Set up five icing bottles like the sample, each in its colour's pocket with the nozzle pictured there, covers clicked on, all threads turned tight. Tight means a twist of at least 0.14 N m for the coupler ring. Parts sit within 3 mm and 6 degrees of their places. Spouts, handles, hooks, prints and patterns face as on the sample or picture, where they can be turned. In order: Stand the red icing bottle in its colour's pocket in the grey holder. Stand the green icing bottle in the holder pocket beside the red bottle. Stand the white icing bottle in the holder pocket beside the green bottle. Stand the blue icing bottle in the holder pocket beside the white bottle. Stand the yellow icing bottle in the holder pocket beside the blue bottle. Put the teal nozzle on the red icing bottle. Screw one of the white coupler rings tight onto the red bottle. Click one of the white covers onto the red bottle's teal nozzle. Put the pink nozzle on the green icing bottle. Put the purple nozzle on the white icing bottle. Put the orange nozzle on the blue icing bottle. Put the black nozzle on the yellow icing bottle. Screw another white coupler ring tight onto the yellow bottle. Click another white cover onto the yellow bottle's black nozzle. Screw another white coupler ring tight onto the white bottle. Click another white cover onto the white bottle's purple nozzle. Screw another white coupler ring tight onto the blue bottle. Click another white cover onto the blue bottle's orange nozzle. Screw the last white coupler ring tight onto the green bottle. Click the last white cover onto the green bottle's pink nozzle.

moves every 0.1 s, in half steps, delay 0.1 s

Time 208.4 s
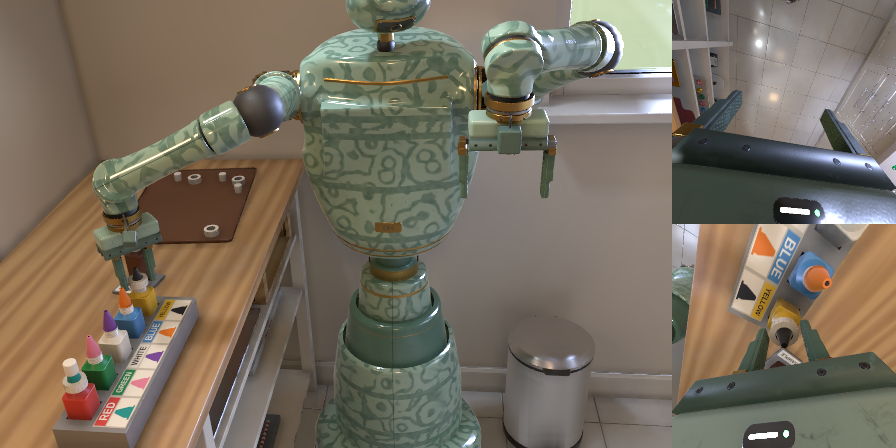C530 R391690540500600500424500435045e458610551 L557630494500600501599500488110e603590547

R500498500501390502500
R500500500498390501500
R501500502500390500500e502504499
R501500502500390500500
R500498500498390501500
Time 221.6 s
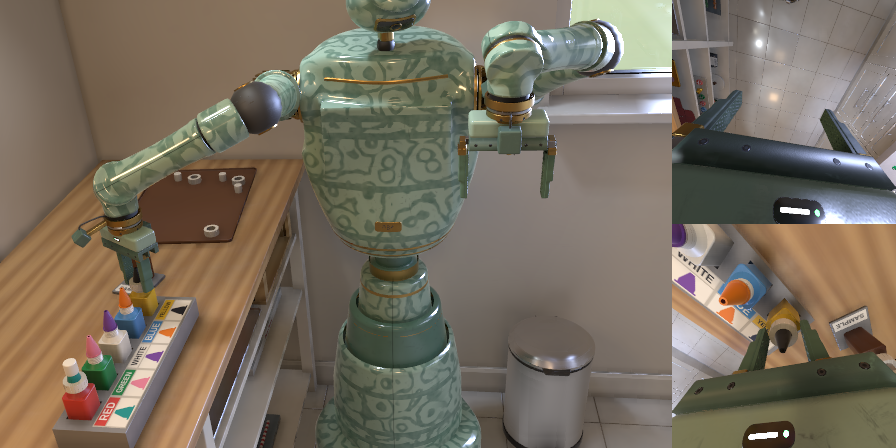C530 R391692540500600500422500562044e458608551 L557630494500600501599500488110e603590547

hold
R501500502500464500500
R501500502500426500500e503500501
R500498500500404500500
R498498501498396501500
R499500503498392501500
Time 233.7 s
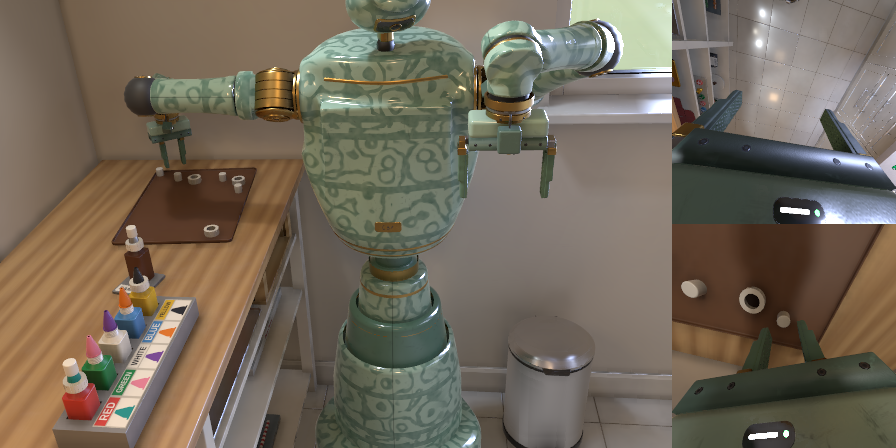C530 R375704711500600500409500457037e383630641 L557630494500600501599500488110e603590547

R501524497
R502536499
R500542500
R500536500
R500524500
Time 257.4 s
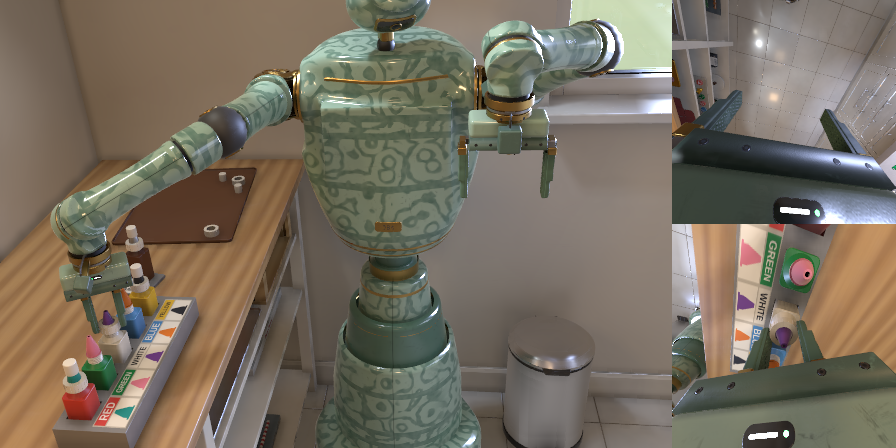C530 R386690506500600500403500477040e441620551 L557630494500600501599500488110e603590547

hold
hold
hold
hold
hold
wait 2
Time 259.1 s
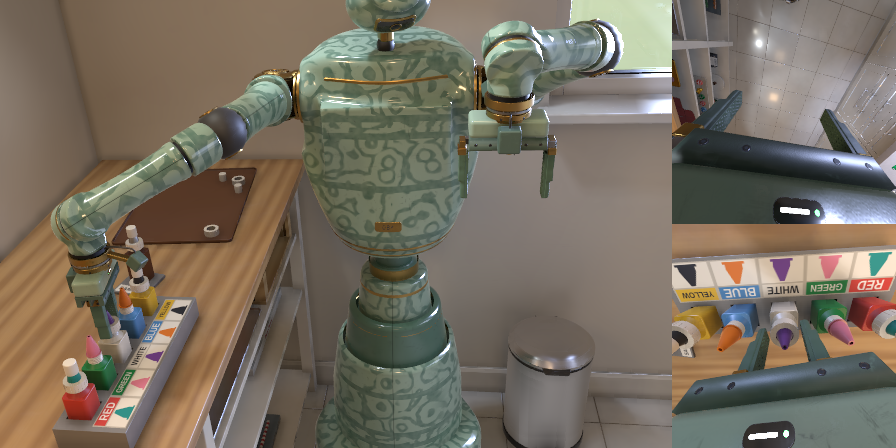C530 R386691506500600500514500401044e441620551 L557630494500600501599500488110e603590547

R500500500500390500500
R501498502498390501500
R501498502498392501500
R501498502499390503500e497494499
R501500502501390502500
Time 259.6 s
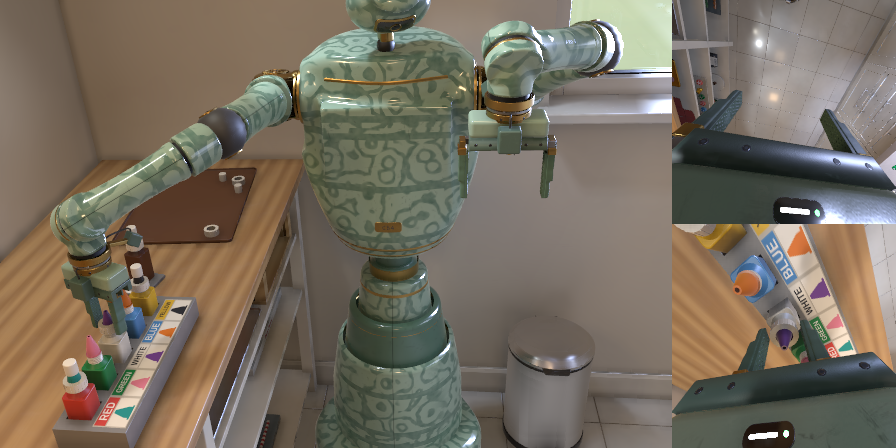C530 R386691505500600500596500471044e440619551 L557630494500600501599500488110e603590547

R501498502500392500500
R501500502498390501500
R500500500498390501500
R500498500499390503500e500498500
R499498503499390503500
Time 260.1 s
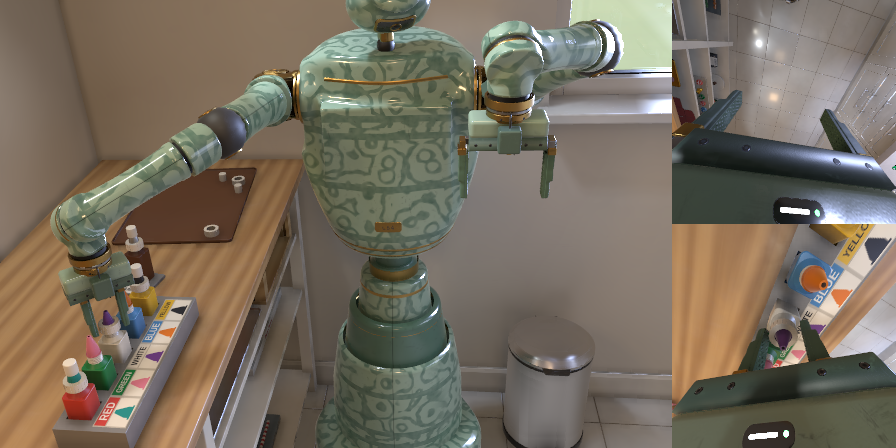C530 R386691505500600500580500560044e440620551 L557630494500600501599500488110e603590547

R501498502498392501500
R501500502500392500500
R500500500499390503500e497498499
R498500501499392503500
R499498503498412501500
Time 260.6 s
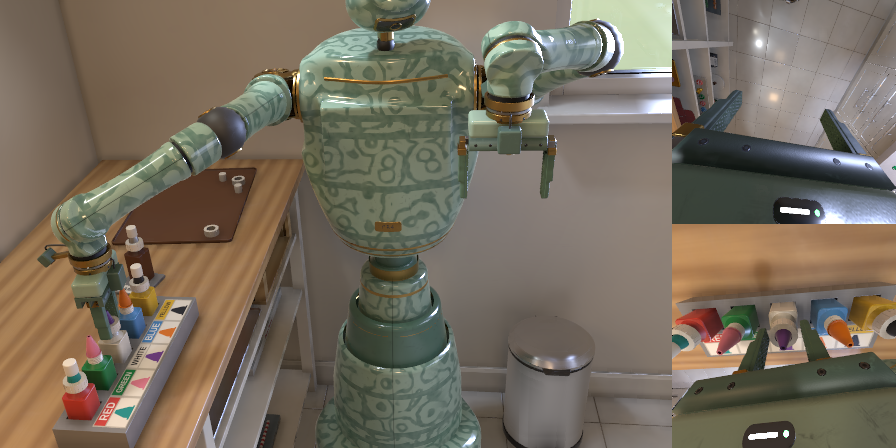C530 R386691505500600500489500599044e440619551 L557630494500600501599500488110e603590547

R501498502500436500500
R500498500500464500500
hold
hold
R501498502500502500486
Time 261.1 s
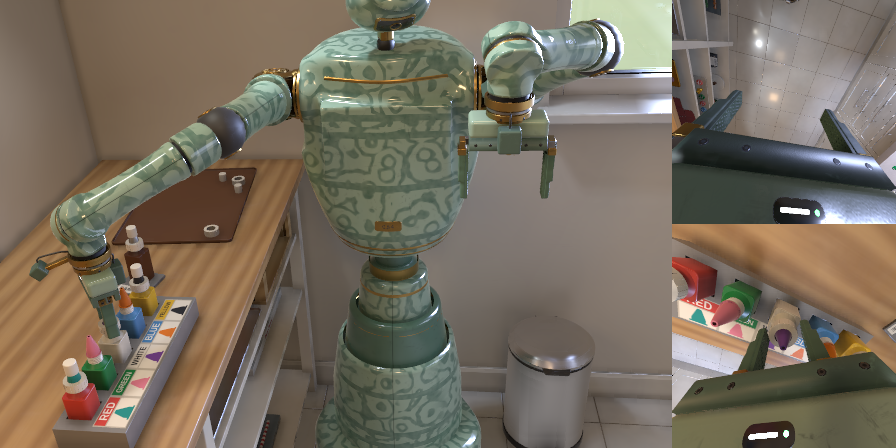C530 R386691506500600500451500587044e440619551 L557630494500600501599500488110e603590547

hold
hold
hold
R500498500500506500500
R500498500500534500495
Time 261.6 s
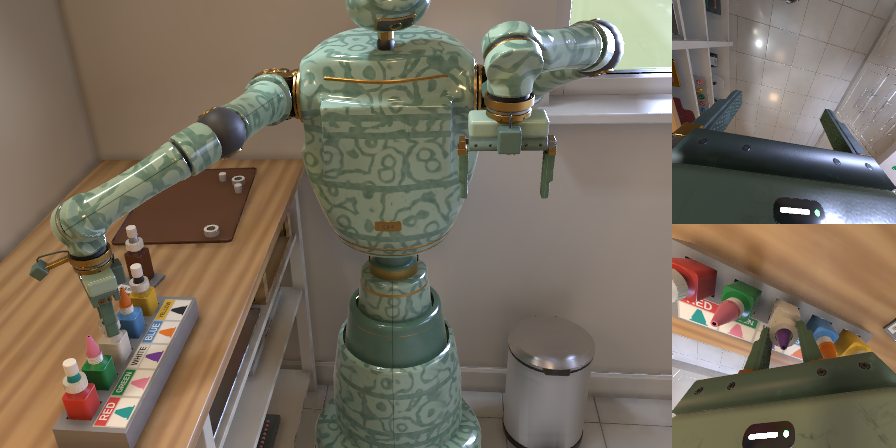C530 R386691505500600500453500588035e440619551 L557630494500600501599500488110e603590547

R501498502500568500500
R499500503500592500500e500494500
R499500503500604500500
R499500503501608497500
R499500503502610499500
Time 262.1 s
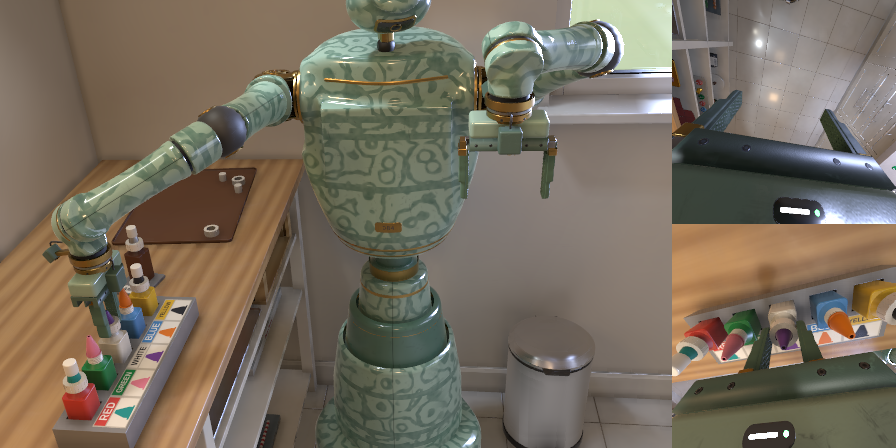C530 R386691505500600500525500597035e440619551 L557630494500600501599500488110e603591547

R501500502502610499500
R501500502502610499500e498500501
R499500503502610499500
R499500503501610497500
R499500503502610499500
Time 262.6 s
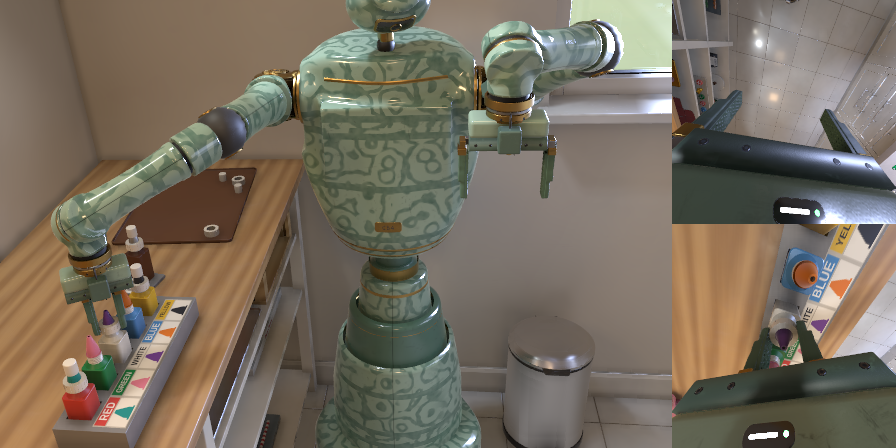C530 R386691505500600500596500528035e440619551 L557630494500600501599500488110e603590547

R501500502502610499500e498498501
R502500504502610499500
R500500504501610497500
R499500503501610497500
R501500502502610499500
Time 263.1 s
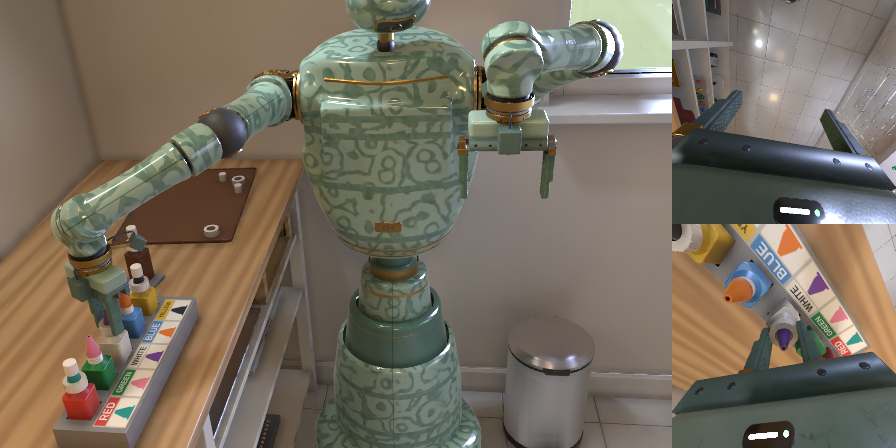C530 R386691505500600500573500432035e440620551 L557630494500600501599500488110e603590547

R501500502502610499500e499496503
R501500502499608498500
R501500502499610498500
R501500502501610497500
R501500502501610497500
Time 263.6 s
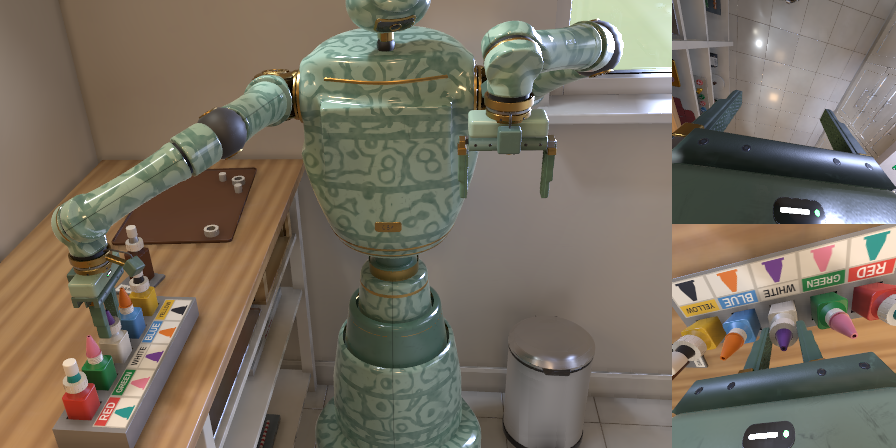C530 R386691506500600500468500405035e441620551 L557630494500600501599500488110e603590547

R501500502502610499500
R501500502502610499500e496496502
R501500502499606498500
R501498502499588498500
R501498502500566500510
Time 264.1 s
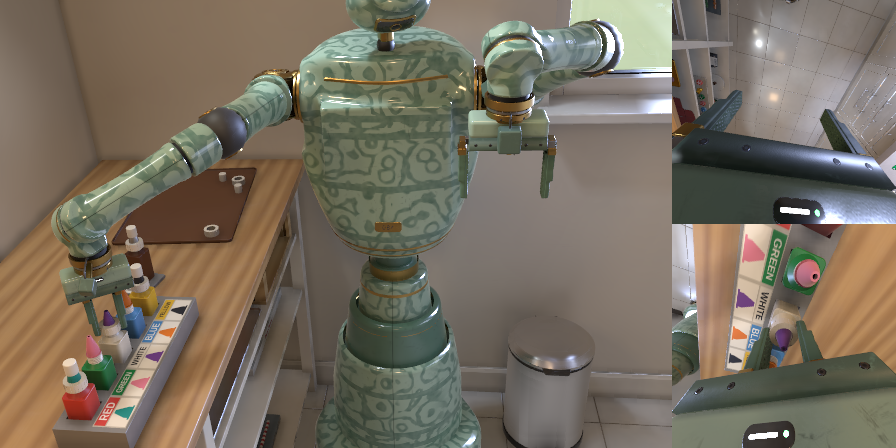C530 R386691506500600500406500466035e440619551 L557630494500600501599500488110e603590547

R500500500500536500500
hold
hold
hold
hold
R501498502500464500500
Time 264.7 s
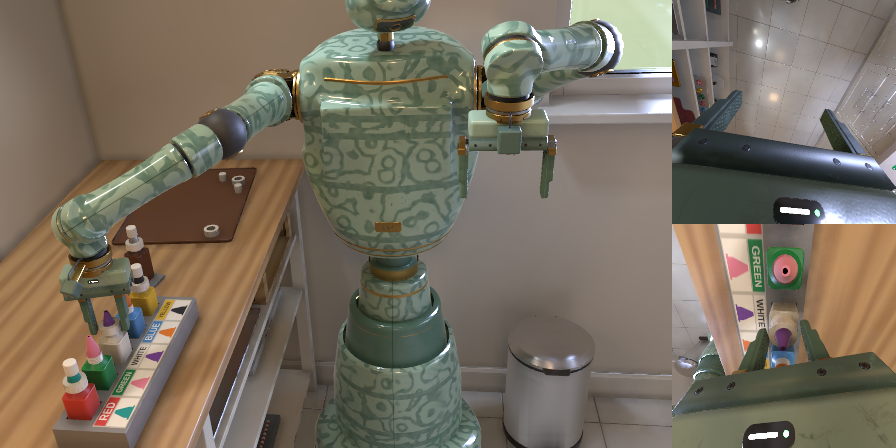C530 R386691506500600500401500488045e441620551 L557630494500600501599500488110e603590547

R501498502500428500500
R501498502500406500500e496496502
R500498500500396500500
R498498501498390501500
R499500503498390501500
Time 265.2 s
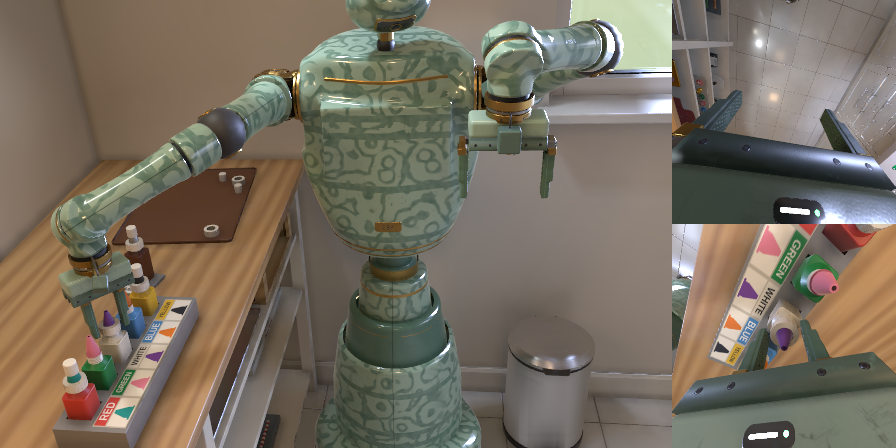C530 R386691505500600500428500430045e440620551 L557630494500600501599500488110e603590547

R501498502499392503500e502496499
R501498502499390503500
R501498502500390500500
R501500502500390500500
R500500500498392501500e498496501
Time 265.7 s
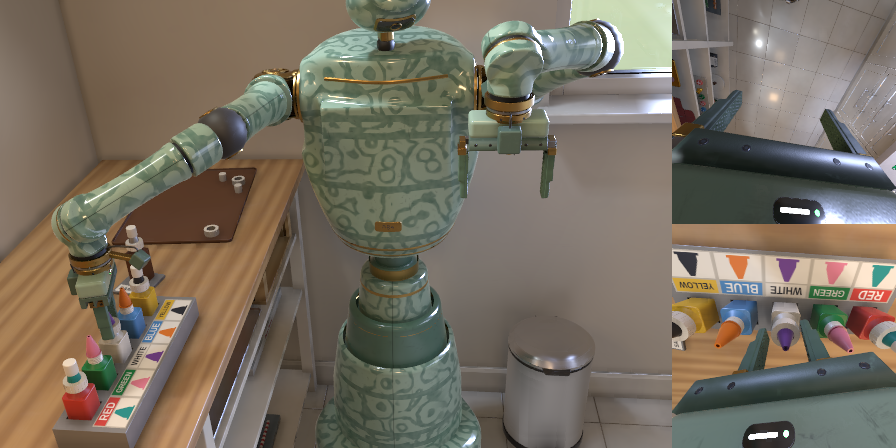C530 R386691506500600500524500403045e440620551 L557630494500600501599500488110e603590547

R500500500498390501500
R498498501499390503500
R501498502501390502500
R501498502501392502500e498496501
R499500503498392501500
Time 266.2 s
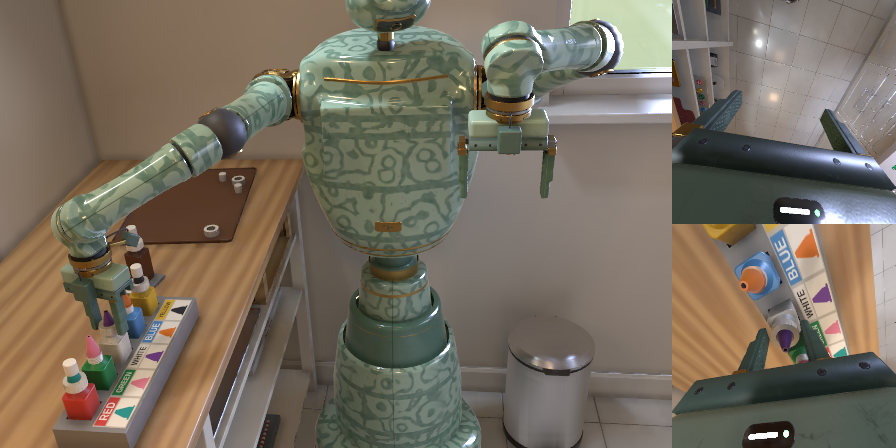C530 R386691505500600500596500472045e440620551 L557630494500600501599500488110e603590547

R501498502498390501500
R501500502501390502500
R500500500500390500500
R500498500498390501500e498494501
R499498503498390501500
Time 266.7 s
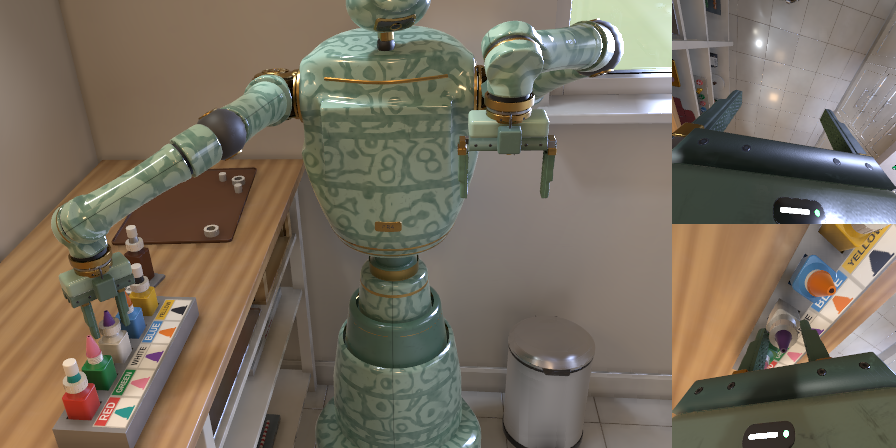C530 R386691505500600500566500575045e440620551 L557630494500600501599500488110e603590547

R501498502498390501500
R501500502499390503500
R500500500499394503500
R500498500498412501500e498496501
R500498500500436500500
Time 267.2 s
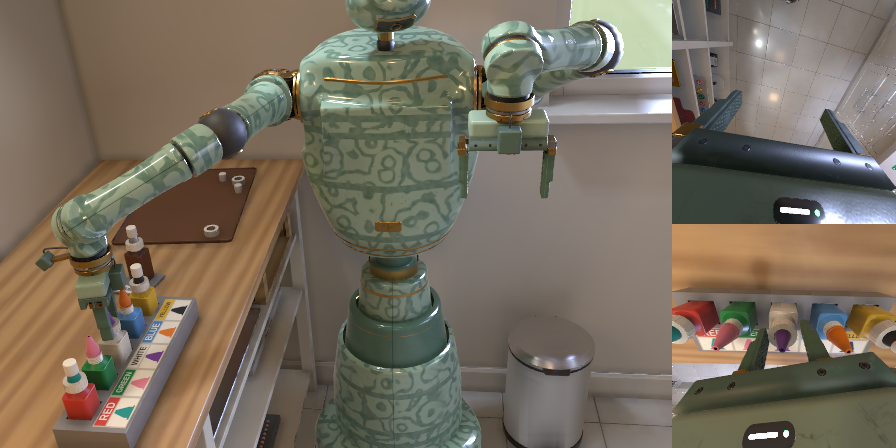C530 R386691506500600500480500598045e441620551 L557630494500600501599500488110e603590547

R499498503500466500500
hold
hold
R502498499500500500485
hold
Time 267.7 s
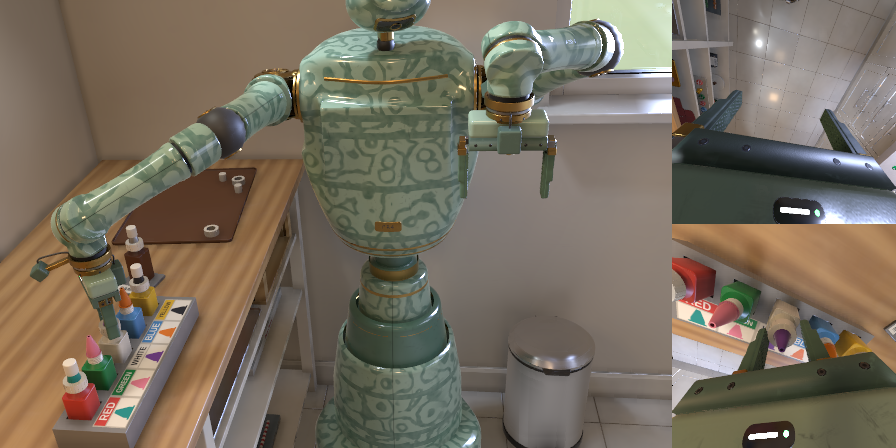C530 R386691506500600500451500587045e440619551 L557630494500600501599500488110e603590547

hold
hold
R499500503500506500500
R499500503500536500500
R499500503500570500500
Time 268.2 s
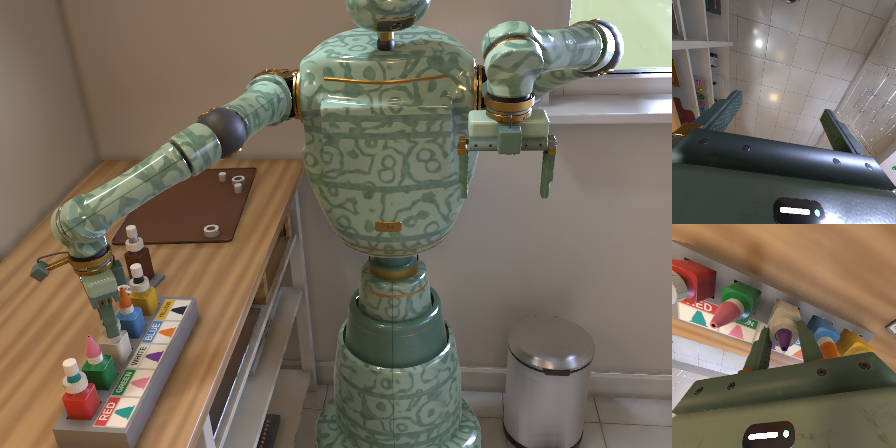C530 R386691505500600500456500590035e440620551 L557630494500600501599500488110e603590547

R501500502500592500500
R499500503502602499500e496496502
R499500503501608497500
R499500503501610497500
R501500502502610499500
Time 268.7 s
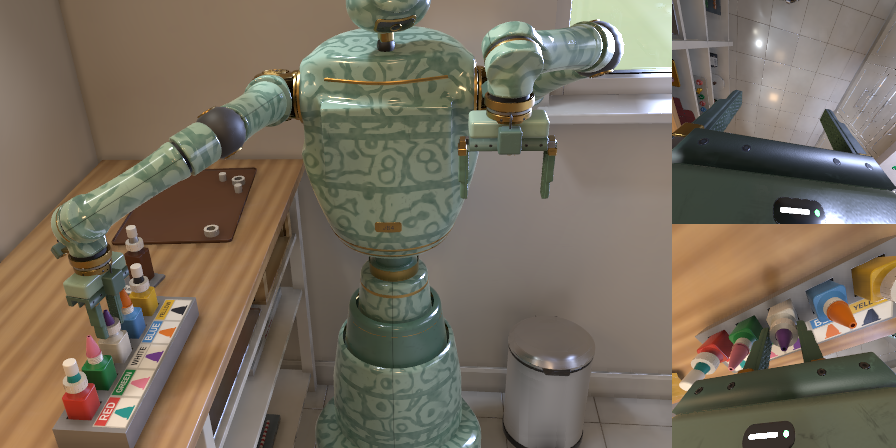C530 R386691505500600499544500590035e440619551 L557630494500600501599500488110e603590547

R501500502502610499500
R501500502502610499500
R499500503502610499500e496496502
R499500503502610499500
R499500503501610497500
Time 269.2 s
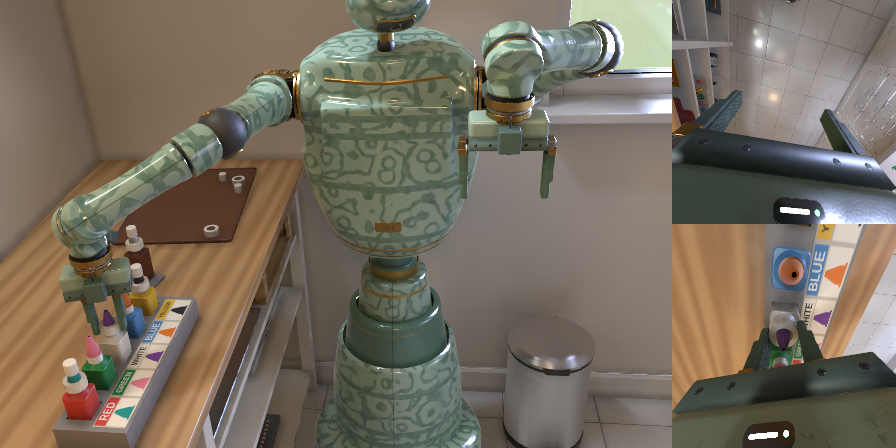C530 R386691505500600500600500508035e440620551 L557630494500600501599500488110e603590547

R499500503501610497500
R501500502502610499500
R502500504502610499500e500498500
R502500504500610500500
R499500503499610498500
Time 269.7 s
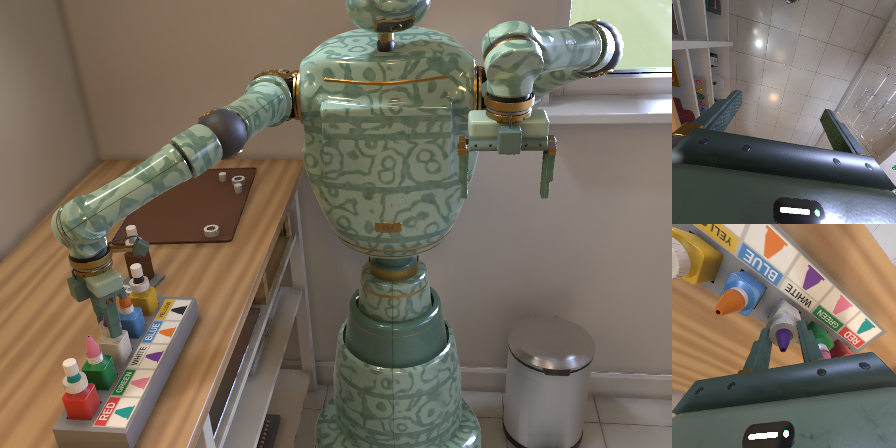C530 R386692505500600500557500418035e440620551 L557630494500600501599500488110e603590547

R501500502501610497500
R501500502501608497500e496498502
R501500502502610499500
R501500502502610499500
R501500502501610497500
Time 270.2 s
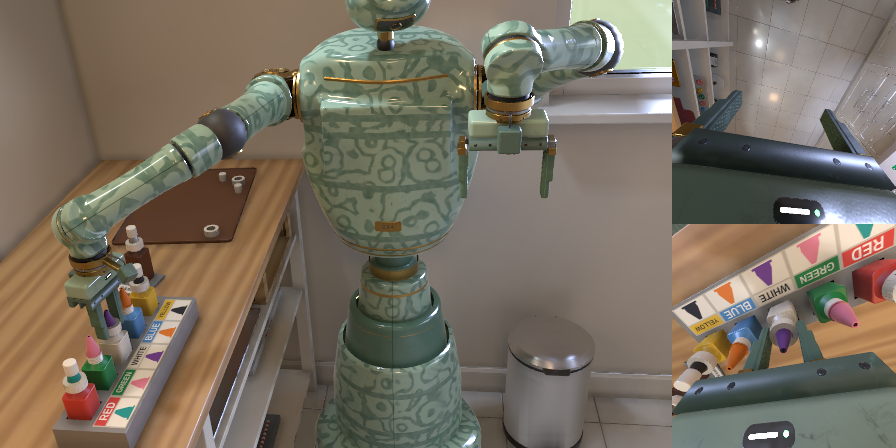C530 R386692505500600500458500409035e440620551 L557630494500600501599500488110e603590547

R501500502499610498500
R501500502500606500500e500494500
R501500502502588499500
R499500503501564497510
R499500503499536498509
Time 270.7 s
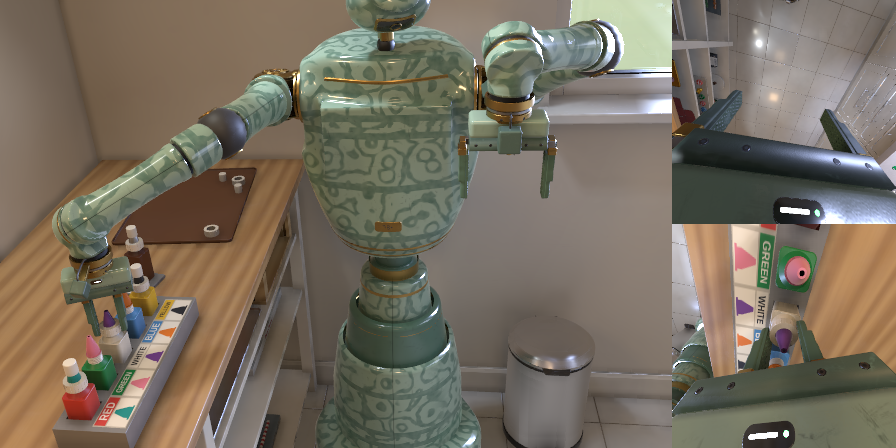C530 R386692505500600500402500478035e440620551 L557630494500600501599500488110e603590547

R501500502500512500500
hold
hold
hold
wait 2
R500498500500466500500
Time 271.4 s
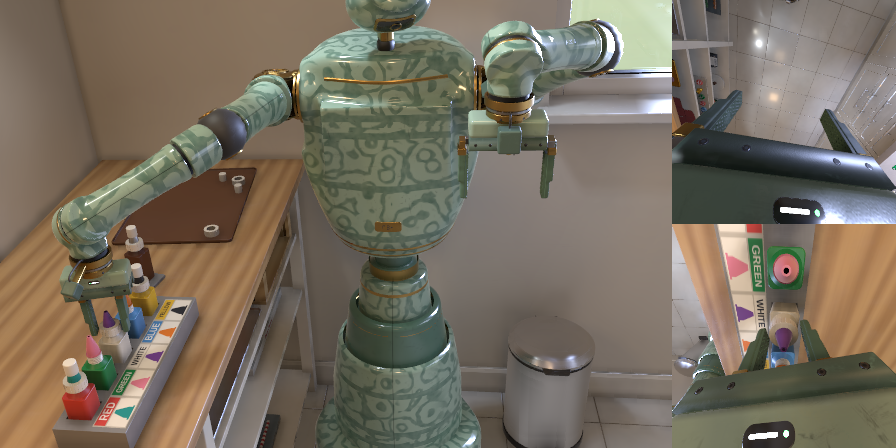C530 R386692506500600500401500488044e440620551 L557630494500600501599500488110e603590547

R498498501500428500500
R499498503498406501500
R501498502498396501500e500496500
R501500502499392503500
R500500500499390503500
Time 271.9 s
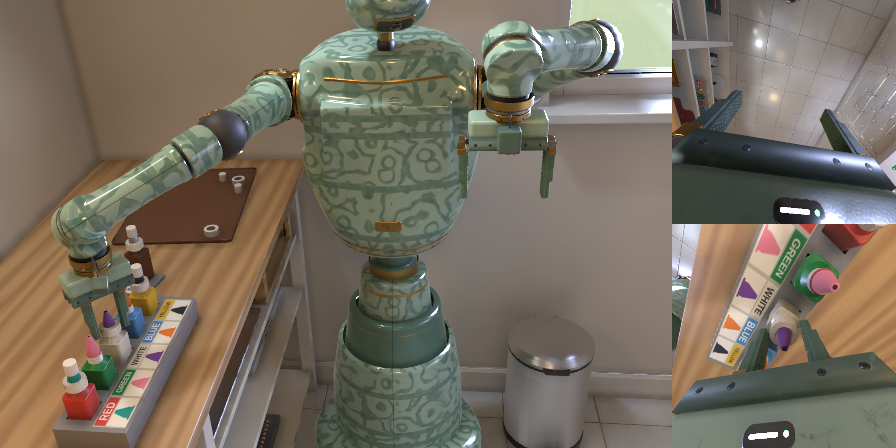C530 R386692506500600500428500430044e440620551 L557630494500600501599500488110e603590547

R500498500500390500500
R501498502500390500500e496496502
R499500503498390501500
R499498503499390503500
R501498502501390502500
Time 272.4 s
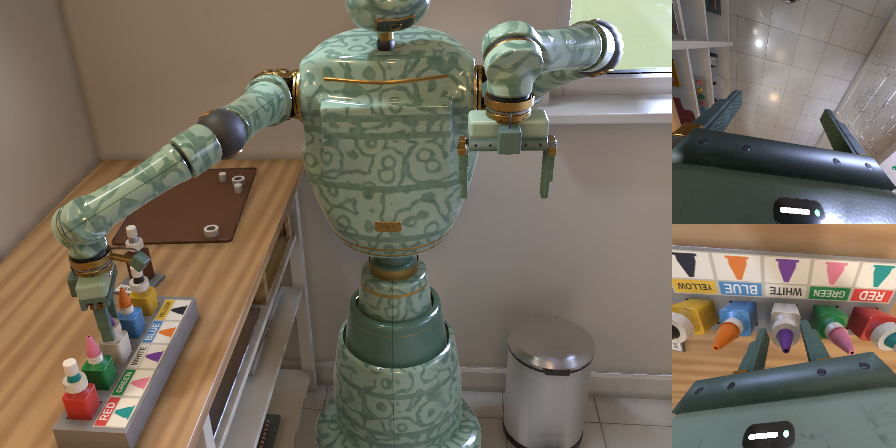C530 R386692506500600499534499406044e441620551 L557630494500600501599500488110e603590547

R500500500500390500500e495498503
R500500500498390501500
R501498502498392501500
R501498502501390502500
R500498500499390503500e498496501
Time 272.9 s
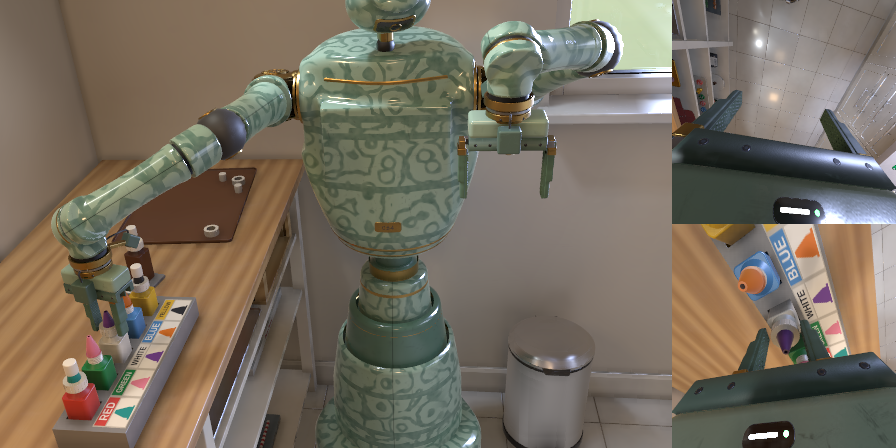C530 R386692506500600500596500471044e440620551 L557630494500600501599500488110e603590547

R500498500498392501500
R501498502500390500500
R499500503501390502500
R500500500498392501500
R501500502498390501500e498492501
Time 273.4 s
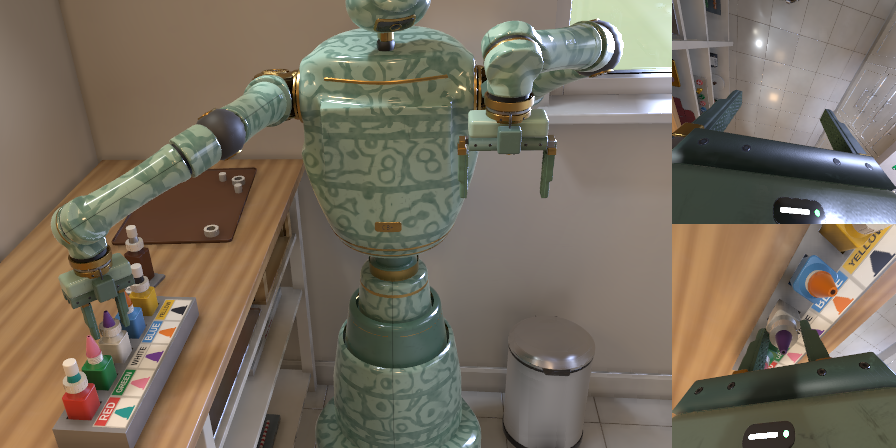C530 R386692506500600500574500568044e440620551 L557630494500600501599500488110e603590547

R499498503499390503500
R500498500498390501500
R501500502498394501500
R501498502498412501500
R501498502501436502500
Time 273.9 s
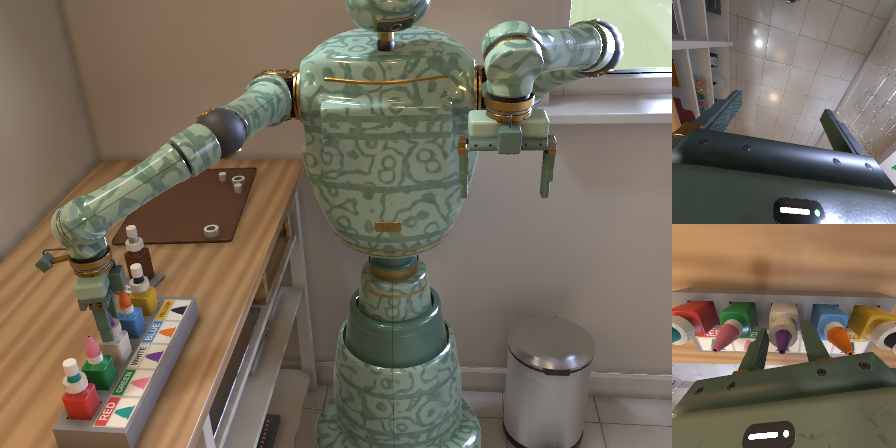C530 R386692506500600500472500596044e440620551 L557630494500600501599500488110e603590547

R500498500501464502500
hold
hold
R501500502499502498486
hold
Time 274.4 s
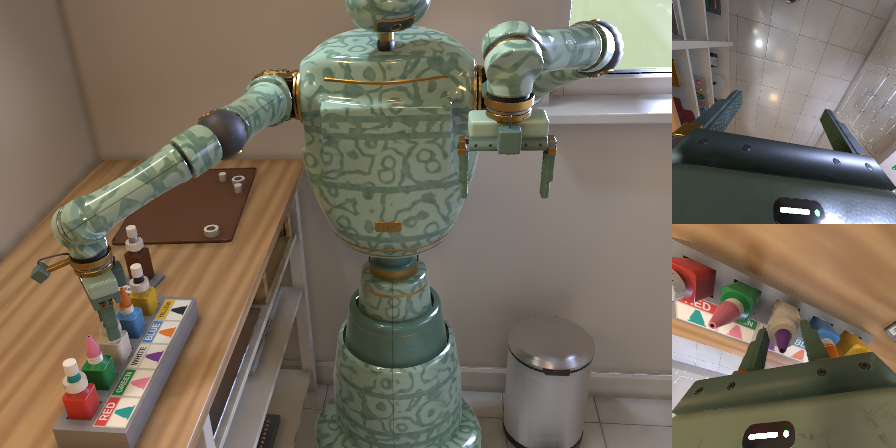C530 R386692505500600500451500587044e440620551 L557630494500600501599500488110e603590547

R499498503500500500500
hold
R501498502500506500494
R501500502500542500500
R501500502500580500500e500496500
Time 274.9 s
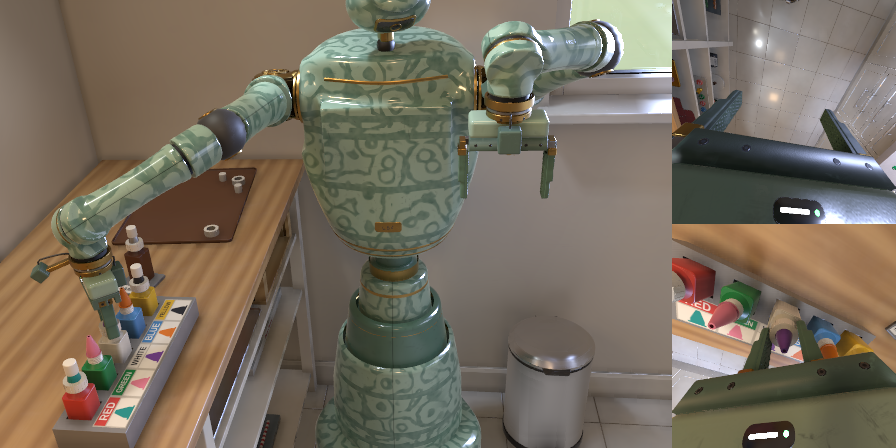C530 R386692506500600500453500588035e440620551 L557630494500600501599500488110e603590547

R501500502502598499500
R498500501501606497500
R499500503501610497500
R501500502500610500500
R501500502502610499500e501498502
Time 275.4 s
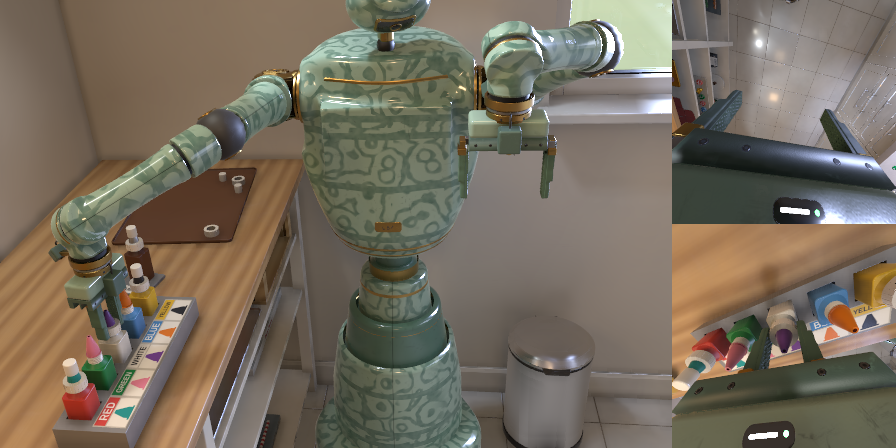C530 R386692505501600500540500592035e440620551 L557630494500600501599500488110e603590547

R499500503502610499500
R499500503501610497500
R499500503501610497500
R501500502502608499500e498498501
R501500502502610499500
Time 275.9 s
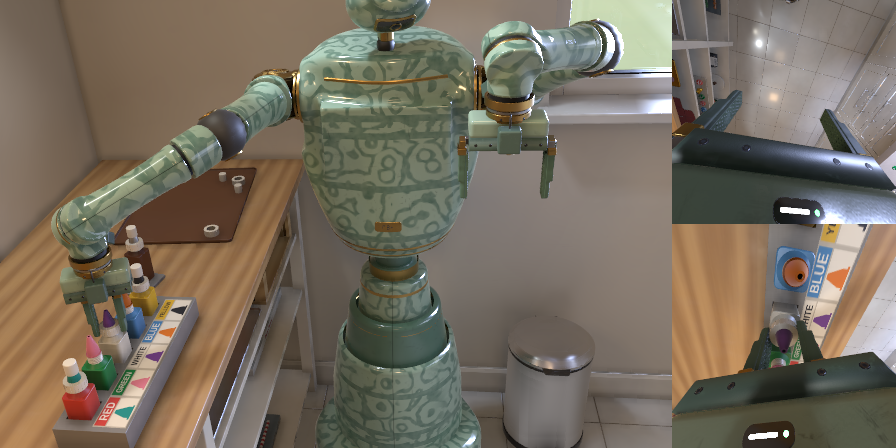C530 R386692505500600500599500513035e440620551 L557630494500600501599500488110e603590547

R499500503502610499500
R499500503501610497500
R501500502501610497500
R501500502502610499500e499496503
R501500502502610499500
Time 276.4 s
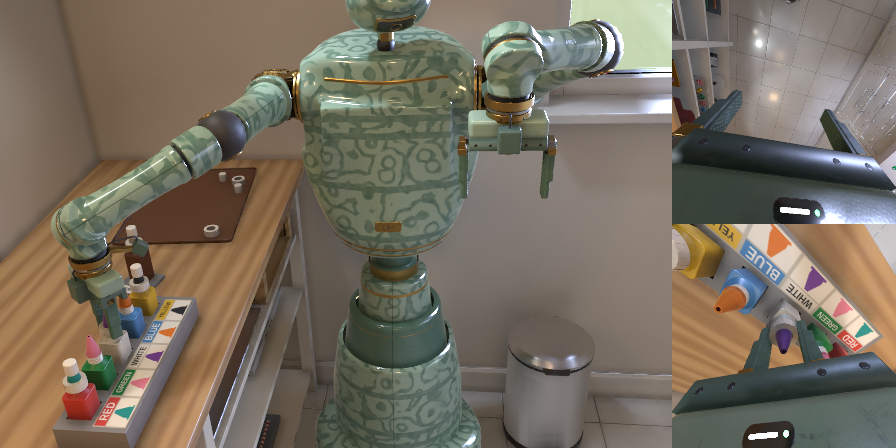C530 R386692505500600500561500421035e440621551 L557630494500600501599500488110e603590547

R499500503499610498500
R501500502499610498500
R501500502502610499500
R501500502502610499500
R501500502499608498500e498494501
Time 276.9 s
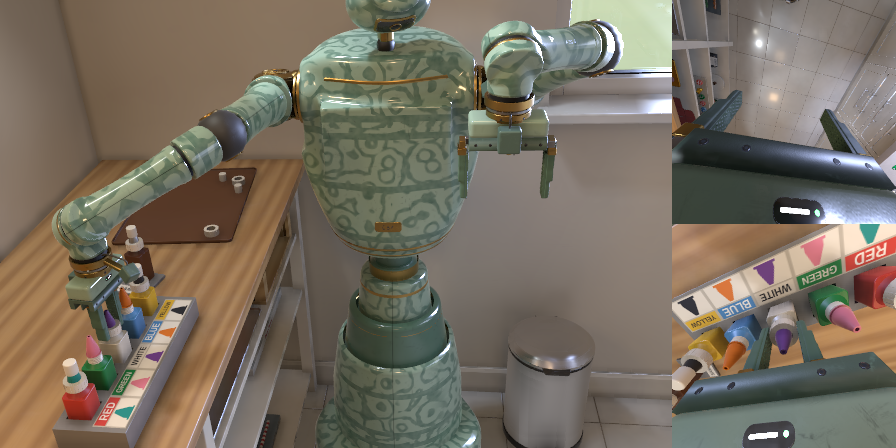C530 R386692505500600500454500411035e440621551 L557630494500600501599500488110e603590547

R501500502499602498500
R499498503502586499500
R500498504502554499500
R501498502500520500500
hold
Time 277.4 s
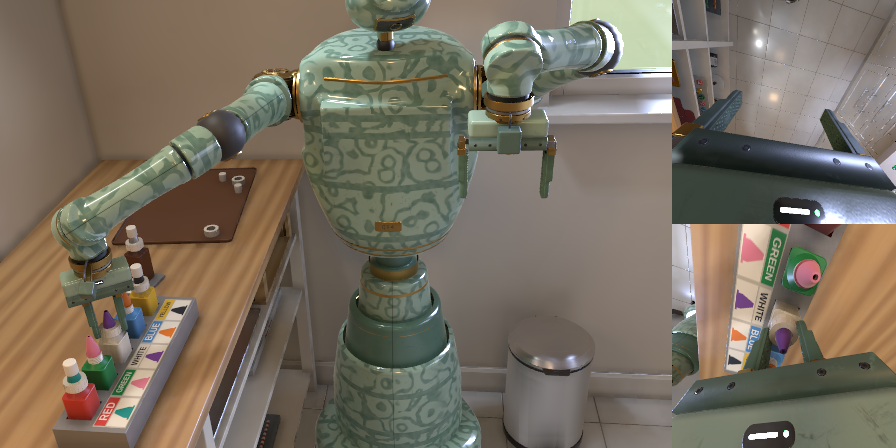C530 R386692506500600500408500461035e440621551 L557630494500600501599500488110e603590547

hold
hold
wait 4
R503498501500518500500
R503498501500534500500
R501498502500526500500
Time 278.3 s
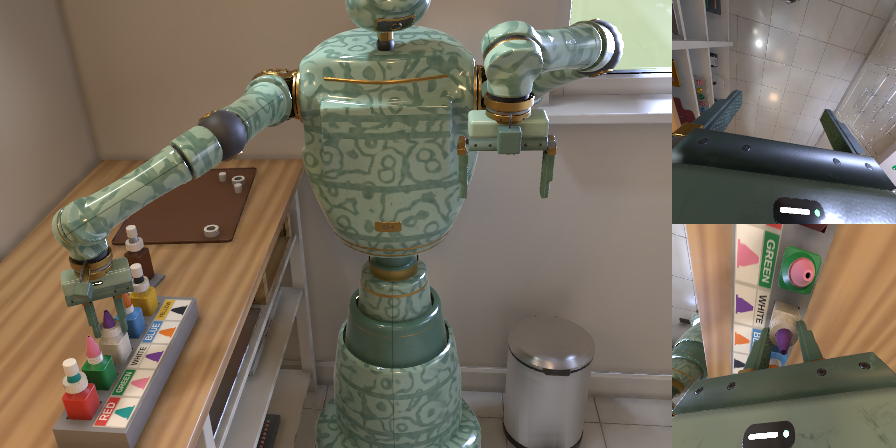C530 R386692505500600500404500470035e440621551 L557630494500600501599500488110e603590547

hold
hold
hold
hold
R502498504500504500511
hold
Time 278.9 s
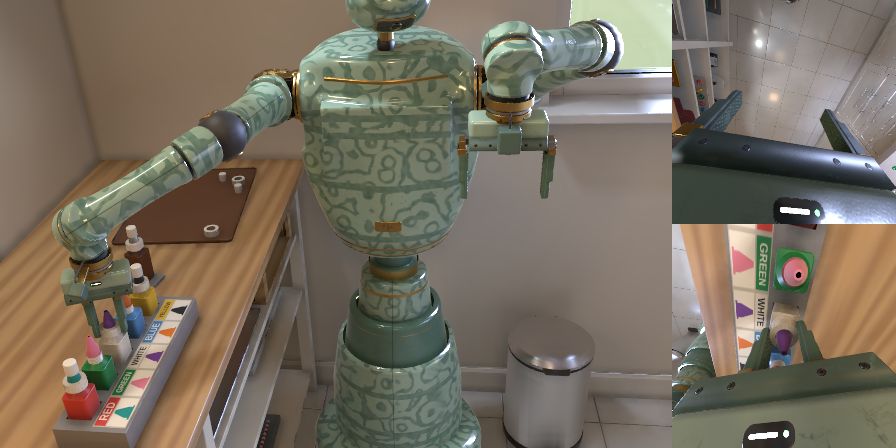C530 R386692505500600500403500477036e441621551 L557630494500600501599500488110e603590547

R501498502
hold
R500492500
R501478502
R500454504
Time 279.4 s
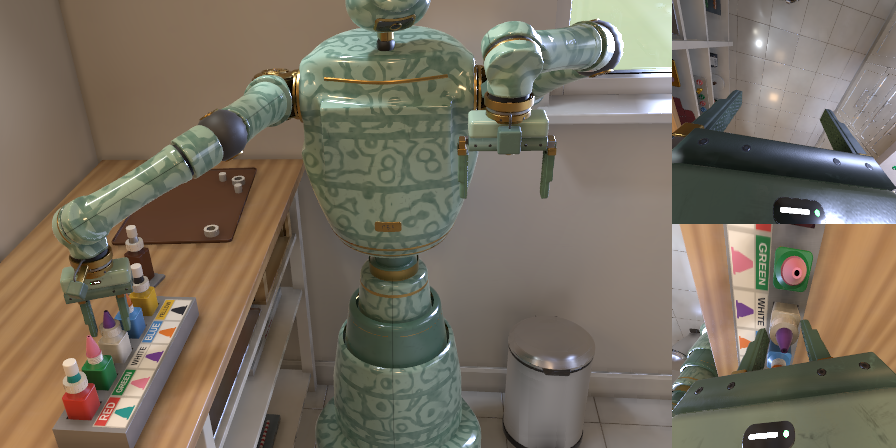C530 R386691505500600500402500478046e441620551 L557630494500600501599500488110e603590547

R498430505
R499422519500498500500e506442508
R494430541e521442509
R491448565502498499500e527450508
R489474582502498499500e529458508
